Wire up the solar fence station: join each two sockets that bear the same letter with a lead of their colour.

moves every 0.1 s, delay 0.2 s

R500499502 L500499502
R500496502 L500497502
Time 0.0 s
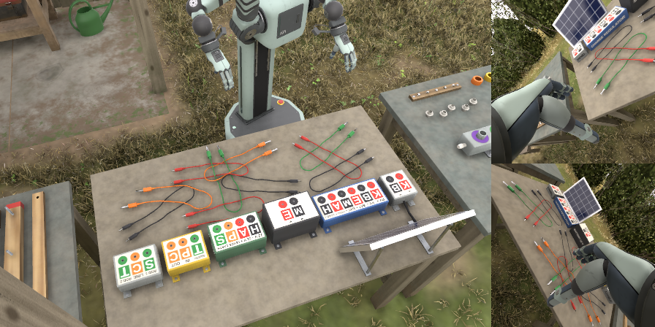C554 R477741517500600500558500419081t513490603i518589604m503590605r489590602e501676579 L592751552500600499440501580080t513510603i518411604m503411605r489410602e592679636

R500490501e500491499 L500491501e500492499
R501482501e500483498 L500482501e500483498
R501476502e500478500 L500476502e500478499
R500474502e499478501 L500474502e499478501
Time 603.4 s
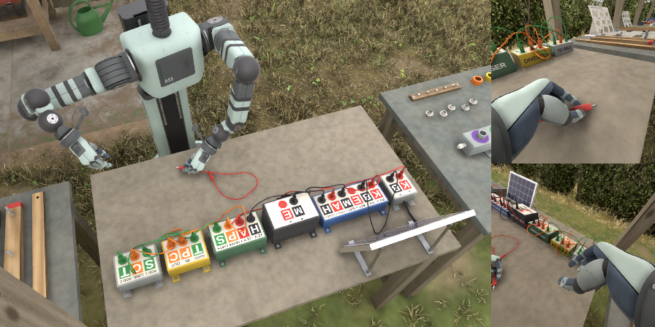C554 R387748427548584524544500410014t513521604i513558605m505536562r491533556e315738477 L438806461430571508511501599001t512471604i514451606m505463554r492466549e499713498

L501500501t502491498m500499499r500499499
hold
hold
hold
L500490501t502488496i502512495
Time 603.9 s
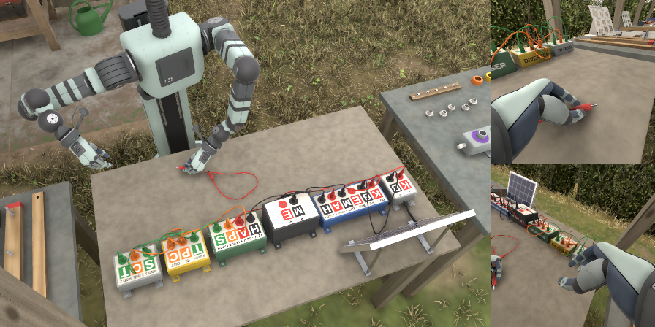C554 R387748427548584524544500410014t513521604i513558605m505536562r491533556e315738477 L439806460430571508511501599002t512472605i514451606m505462553r492464548e499713498

L501479501t502487496i502513495r500499499
L504467499500499502500
L509458498501498505500
L515454495501497508500
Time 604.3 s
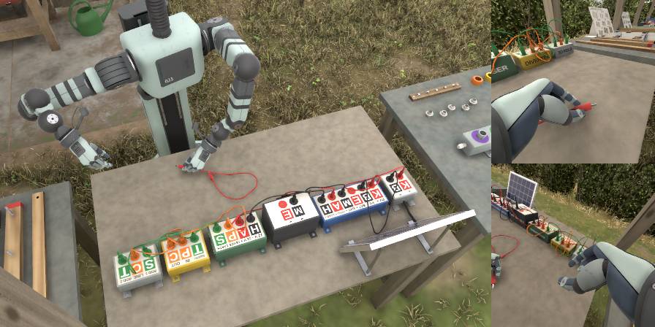C554 R387748427548584524544500410014t513521604i513558605m505536562r491533556e315738477 L439801460429570507511501599002t512471605i514452606m505462553r492464547e500706499

L519453493500496510500
L522454492500496512500
L523455492501496513500
L524456491501495513500
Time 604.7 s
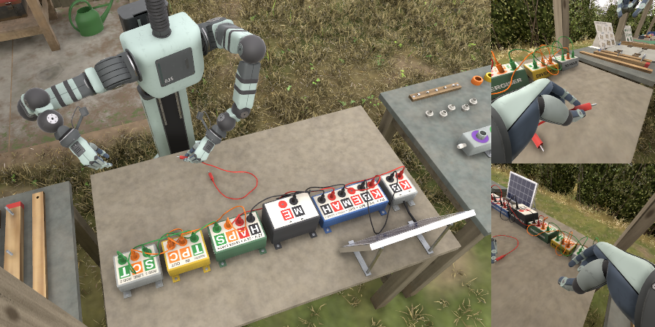C554 R387748427548584524544500410014t513521604i513558605m505536562r491533556e315738477 L445781457421561504506501600002t512471605i514452606m505462553r492463547e507695508

L524455491500495512500
L524455491499495512500
L523455491499495512500
L523455491500496512500
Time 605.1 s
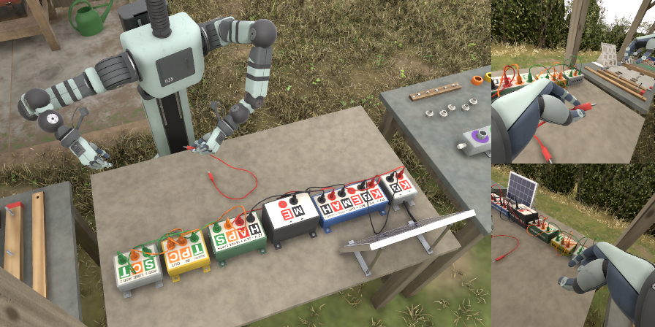C554 R387748427548584524544500410014t513521604i513558605m505536562r491533556e315738477 L455761453411546499499500600002t512471605i514452606m505462553r492463547e515689518

L523455492500496511500
L524456492499496510500
L523455492498496510500
L522455491498496511500
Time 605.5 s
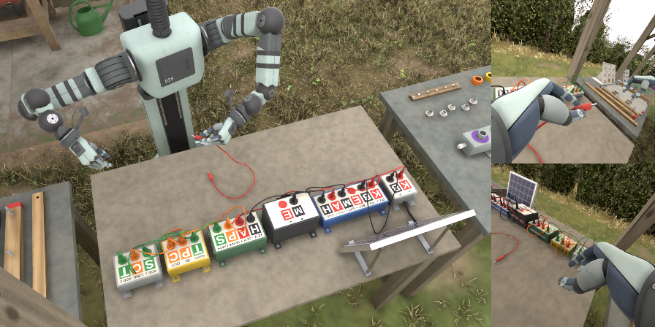C554 R387748427548584524544500410014t513521604i513558605m505536562r491533556e315738477 L465741449405530493492500600002t512471605i514452606m505462553r492463547e520685528

L522454491499496510500
L522455492499496510500
L522454493498496509500
L521454493498496509500
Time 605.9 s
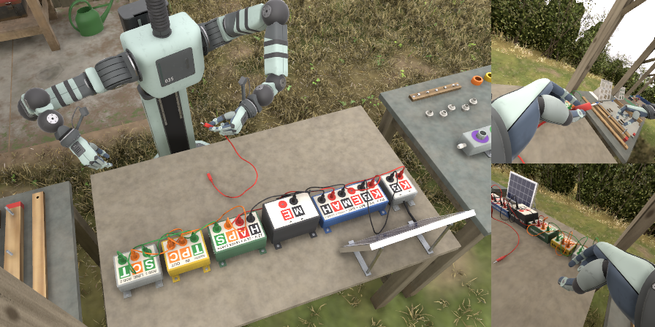C554 R387748427548584524544500410014t513521604i513558605m505536562r491533556e315738477 L474721444402515486486500599002t512471605i514452606m505462553r492463547e524683535

L519453493498496509500
L516452494498496509500
L515451495498496509500t501487496m500500499
L513450496498496509500
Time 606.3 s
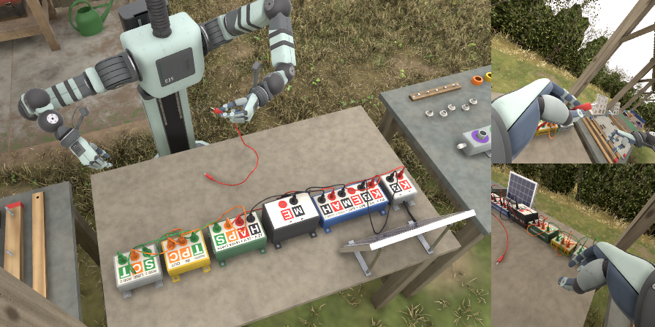C554 R387748427548584524544500410014t513521604i513558605m505536562r491533556e315738477 L483701440402502480480500598002t512471605i514452606m505462553r492463547e525682539

L511450498498497509500
L507450499498497509500
L505449500498496508500
L502448501497496507500
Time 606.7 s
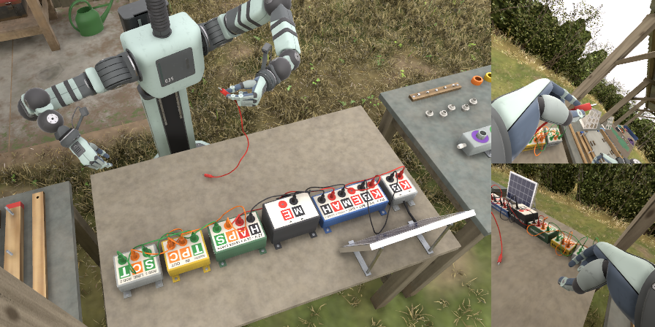C554 R387748427548584524544500410014t513521604i513558605m505536562r491533556e315738477 L488679438404488476476500597002t511471605i514452606m505462552r492463547e524679542

L500449502497497507500
L500454502498497507500
L501459502498498506500
L501469502498498505500
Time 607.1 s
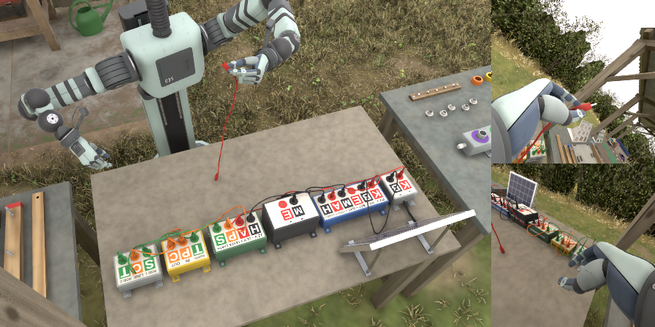C554 R387748427548584524544500410014t513521604i513558605m505536562r491533556e315738477 L488657438407477472471500596002t511471605i514452606m505462552r492463547e521675544

L500477502
L500487502500499502500
hold
hold
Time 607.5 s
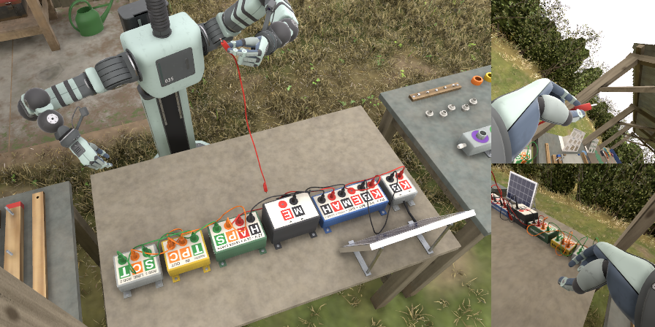C554 R387748427548584524544500410014t513521604i513558605m505536562r491533556e315738477 L489644438409471470469500595002t511471605i514452606m505462552r492463547e519673544

hold
hold
hold
hold
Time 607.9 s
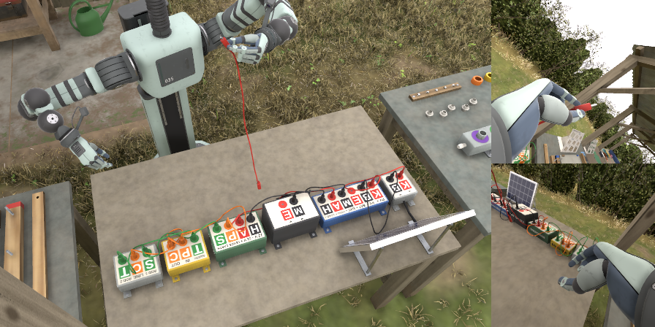C554 R387748427548584524544500410014t513521604i513558605m505536562r491533556e315738477 L489644438409470470469500595002t511471605i514452606m505462552r492463547e519673544

hold
L501500502
hold
hold
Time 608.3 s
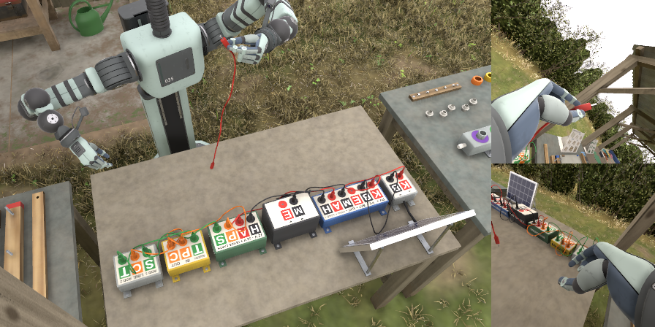C554 R387748427548584524544500410014t513521604i513558605m505536562r491533556e315738477 L489644438409470470469500595002t511471605i514452606m505462552r492463547e519673544

hold
Lt503486495i502512496
hold
hold
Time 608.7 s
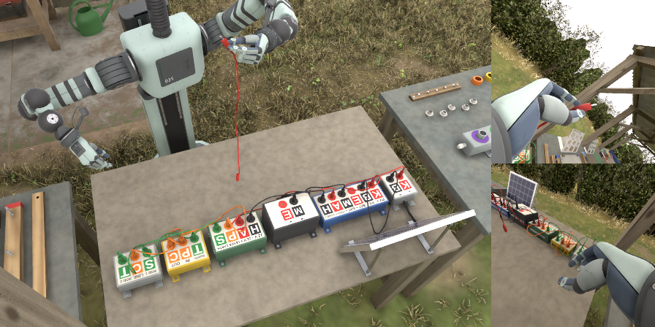C554 R387748427548584524544500410014t513521604i513558605m505536562r491533556e315738477 L489644438409470470469500595002t511471605i514452606m505462552r492463547e519673544

hold
hold
Lt502488496i501514495
hold
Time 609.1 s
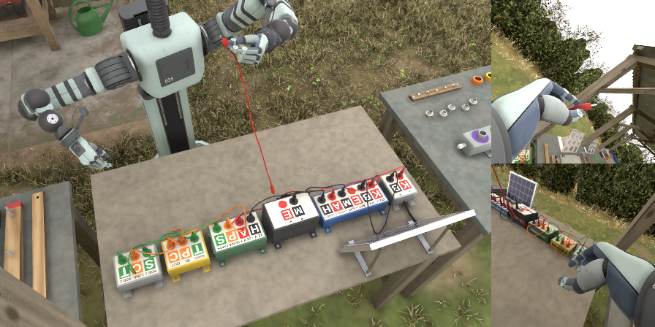C554 R387748427548584524544500410014t513521604i513558605m505536562r491533556e315738477 L489644438409470470469500595001t512470604i514450606m505462552r492463547e519673544

hold
hold
hold
hold
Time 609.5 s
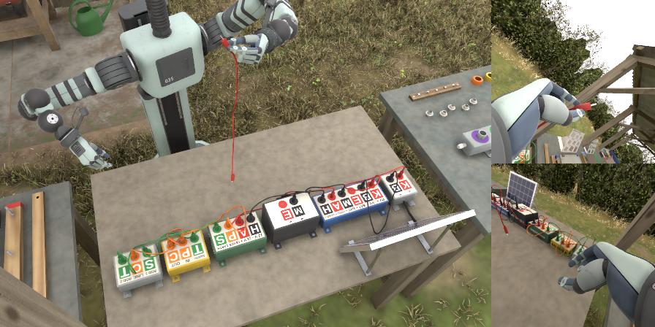C554 R387748427548584524544500410014t513521604i513558605m505536562r491533556e315738477 L489644438409470470469500595001t512470604i513450606m505462552r492463547e519673544

hold
hold
hold
hold
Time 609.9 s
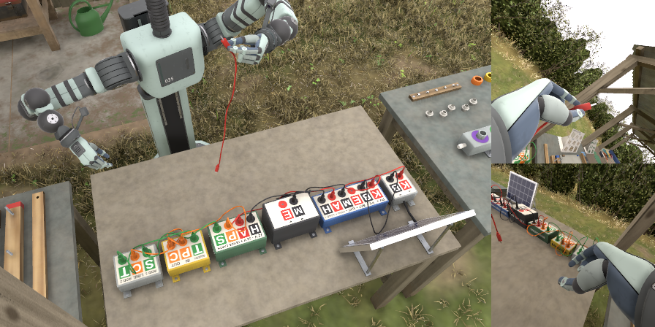C554 R387748427548584524544500410014t513521604i513558605m505536562r491533556e315738477 L489644438409470470469500595001t512470604i513450606m505462552r492463547e519673544

hold
hold
hold
hold
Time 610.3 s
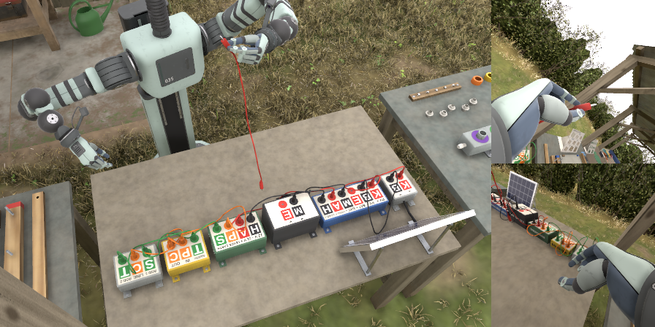C554 R387748427548584524544500410014t513521604i513558605m505536562r491533556e315738477 L489644438409470470469500595001t512470604i513450606m505462552r492463547e519673544

hold
hold
hold
hold
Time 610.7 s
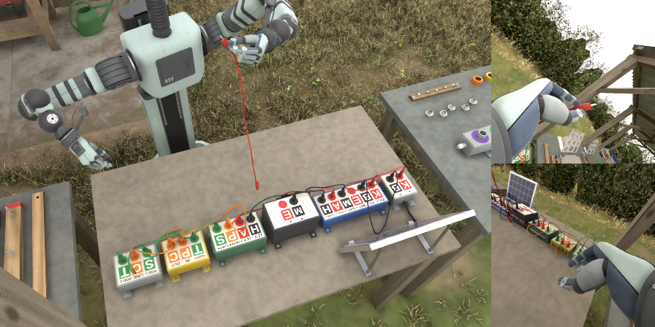C554 R387748427548584524544500410014t513521604i513558605m505536562r491533556e315738477 L489644438409470470469500595001t512470604i513450606m505462552r492463547e519673544

hold
B500505494
B500514482
B501526467
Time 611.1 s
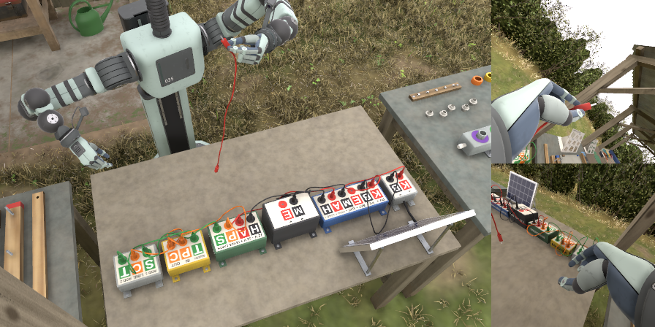C554 R387748427548584524544500410014t513521604i513558605m505536562r491533556e315738478 L489644437409470470469500595001t512470604i513450606m505462552r492463547e520673544

B503537454
B504546443
B504553435
B505557429
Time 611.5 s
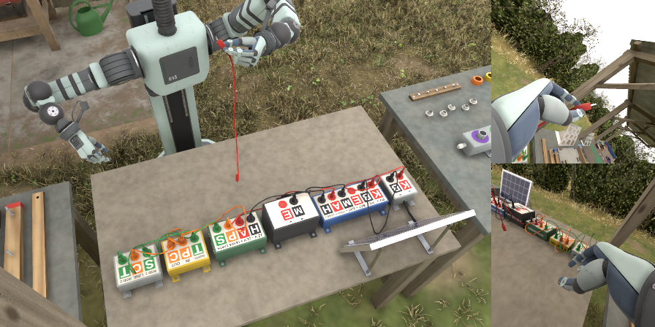C554 R384748437551584519534500406014t513521604i513558605m505536562r491533556e320738498 L486644436407470480479500598001t512470604i513450606m505462552r492463547e531673538

B506559426
B505557428
B505554432
B504548439
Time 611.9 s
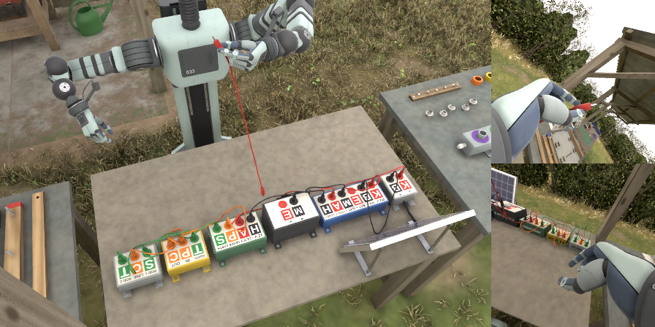C554 R384747457554584507513500401014t513521604i513558605m505536562r491533556e333738531 L484644435405470500501500600001t512470604i513450606m505462552r492463547e548673524

L500499502 B503540449
B502530462
B501519476
B500508489
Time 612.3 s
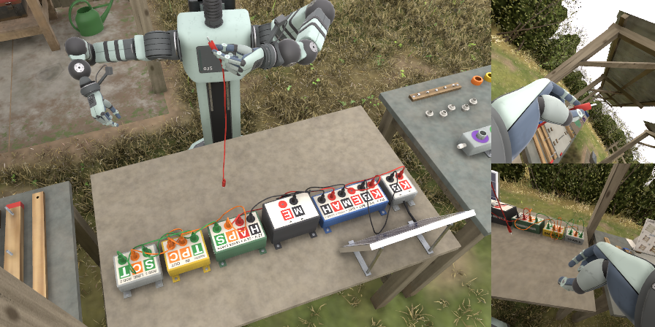C554 R386747473554584498496500400014t513521604i513558605m505536562r491533556e347738553 L481644434406470517518500598001t512470604i513450606m505462552r492463547e558673512

hold
hold
hold
hold
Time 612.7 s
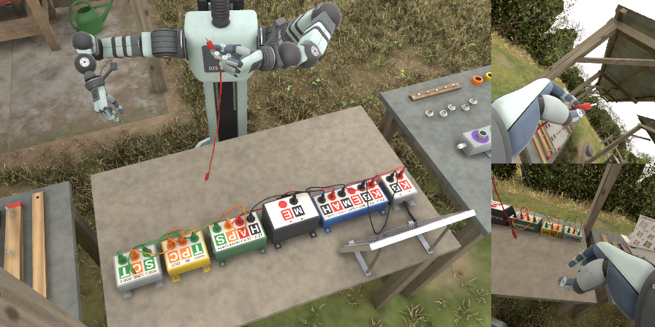C554 R386748476554584496493500400014t513521604i513558605m505536562r491533556e349738555 L479644434407470520521500598001t512470604i513450606m505462552r492463547e559673511

hold
hold
hold
hold
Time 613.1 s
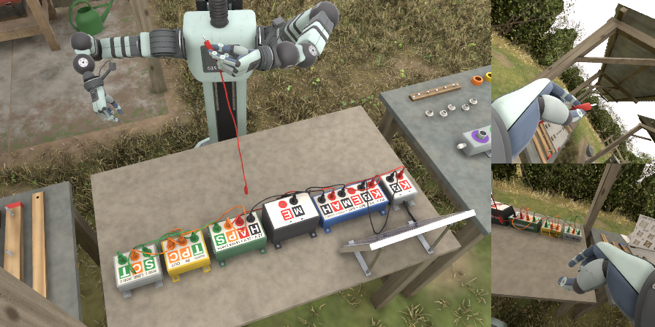C554 R386748476554584496493500400014t513521604i513558605m505536562r491533556e349738555 L479644434407470520521500598001t512470604i513450606m505462552r492463547e559673511

hold
hold
Lt501489496
hold
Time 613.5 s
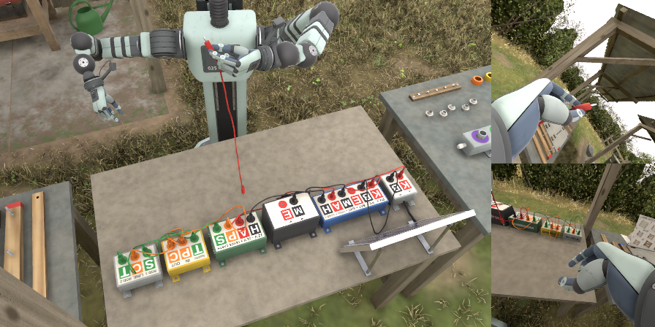C554 R386748476554584496493500400014t513521604i513558605m505536562r491533556e349738555 L479644434407470520521500598001t512470604i513450606m505462552r492463547e559673511

hold
hold
hold
hold
